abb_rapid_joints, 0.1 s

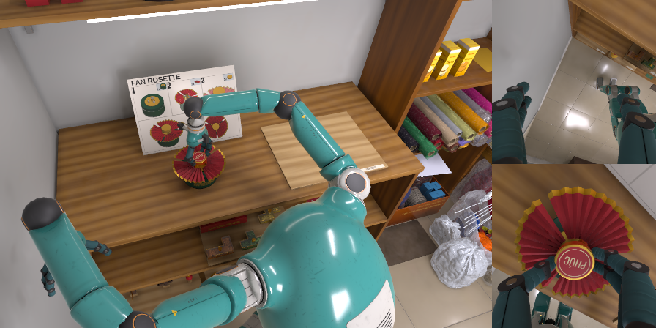R joints 140 39 -96 70 116 -86 131, 576 -15 106, 0 -1 -100, 28 -96 1, 48, tips 0 -32 145, 12 32 146, -12 33 146. L joints 61 135 -26 94 -51 99 -88, 362 504 237, 0 0 -100, 0 -100 0, 126, tips 0 75 145, 12 -74 147, -12 -74 147. Torso joints 358. Base. Camera -184 494 1089, 47 -47 -74, -67 -74 5
T_ROB_R: MoveAbsJ [139.6,38.5,-96.5,69.6,116.5,-86.1,130.9], vmax, fine, tool0;
T_ROB_R: g_MoveTo 48.1;
T_ROB_R: Set_thumb [0.0,-32.5,144.9];
T_ROB_R: Set_index [11.5,32.5,146.0];
T_ROB_R: Set_middle [-11.5,32.9,145.7];
T_ROB_L: MoveAbsJ [61.2,135.3,-25.7,93.6,-50.5,98.7,-88.1], vmax, fine, tool0;
T_ROB_L: g_MoveTo 126.1;
T_ROB_L: Set_thumb [0.0,75.1,145.4];
T_ROB_L: Set_index [11.5,-74.1,146.5];
T_ROB_L: Set_middle [-11.5,-74.1,146.5];
Set_torso [358.2];
Set_base [0.0,0.0,0.0];

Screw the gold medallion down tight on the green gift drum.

T_ROB_R: MoveAbsJ [139.1,38.9,-96.3,69.9,116.8,-85.8,130.6], vmax, fine, tool0;
T_ROB_R: g_MoveTo 33.1;
T_ROB_R: Set_thumb [0.0,-6.0,136.2];
T_ROB_R: Set_index [11.5,11.9,141.3];
T_ROB_R: Set_middle [-11.5,12.4,141.0];
T_ROB_L: MoveAbsJ [61.1,135.3,-25.5,93.6,-50.5,98.7,-88.0], vmax, fine, tool0;
Set_base [-0.1,0.0,0.0];
